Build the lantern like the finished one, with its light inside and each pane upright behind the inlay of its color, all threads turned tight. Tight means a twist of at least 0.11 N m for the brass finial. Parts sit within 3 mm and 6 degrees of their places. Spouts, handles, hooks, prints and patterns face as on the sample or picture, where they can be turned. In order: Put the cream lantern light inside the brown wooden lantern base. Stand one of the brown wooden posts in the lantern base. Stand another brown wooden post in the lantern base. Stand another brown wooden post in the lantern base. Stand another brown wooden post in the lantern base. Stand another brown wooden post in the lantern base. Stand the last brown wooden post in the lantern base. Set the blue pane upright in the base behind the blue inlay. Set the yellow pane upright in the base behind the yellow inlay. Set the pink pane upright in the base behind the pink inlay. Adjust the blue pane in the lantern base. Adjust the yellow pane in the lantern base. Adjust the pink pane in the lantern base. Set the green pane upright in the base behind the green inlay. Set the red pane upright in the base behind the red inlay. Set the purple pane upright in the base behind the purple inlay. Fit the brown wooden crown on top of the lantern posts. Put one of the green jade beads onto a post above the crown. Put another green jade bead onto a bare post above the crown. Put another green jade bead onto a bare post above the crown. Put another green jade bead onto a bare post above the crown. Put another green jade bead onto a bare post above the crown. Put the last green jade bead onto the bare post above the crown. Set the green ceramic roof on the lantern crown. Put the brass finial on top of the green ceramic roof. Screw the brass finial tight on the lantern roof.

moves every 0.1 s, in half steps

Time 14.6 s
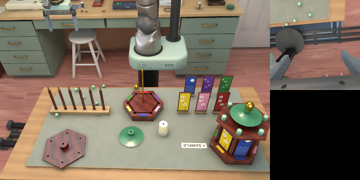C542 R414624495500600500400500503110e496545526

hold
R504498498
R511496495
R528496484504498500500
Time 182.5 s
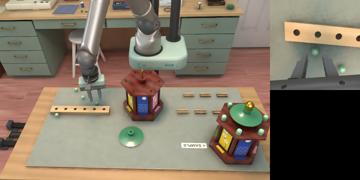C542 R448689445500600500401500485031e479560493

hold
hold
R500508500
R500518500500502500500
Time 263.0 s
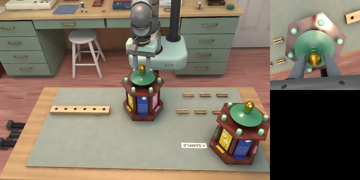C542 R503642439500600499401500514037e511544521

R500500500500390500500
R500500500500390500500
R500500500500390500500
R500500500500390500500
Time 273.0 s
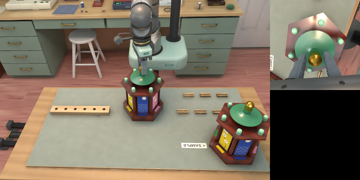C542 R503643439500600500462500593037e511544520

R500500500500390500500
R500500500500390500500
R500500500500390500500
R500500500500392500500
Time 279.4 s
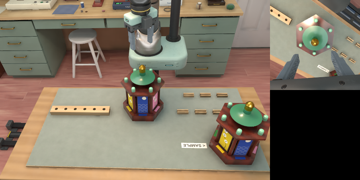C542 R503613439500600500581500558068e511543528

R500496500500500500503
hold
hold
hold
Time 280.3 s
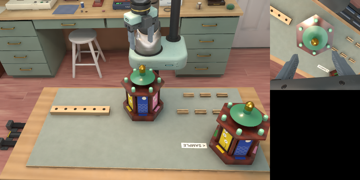C542 R503613439500600500581500558071e511543528

done
